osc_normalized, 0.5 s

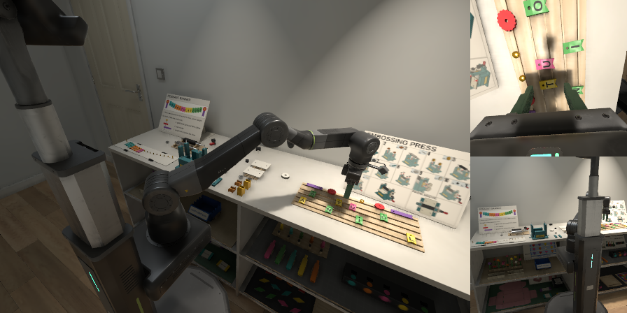R 557 -561 91, 0 0 -100, -100 4 0, 57. Base. Camera -307 -524 654, 75 45 -49, 52 -85 1

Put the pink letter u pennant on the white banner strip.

[0.001, 0.005, 0.004, 0.000, 0.000, 0.000, -0.04, 0.001, -0.223, -0.001]
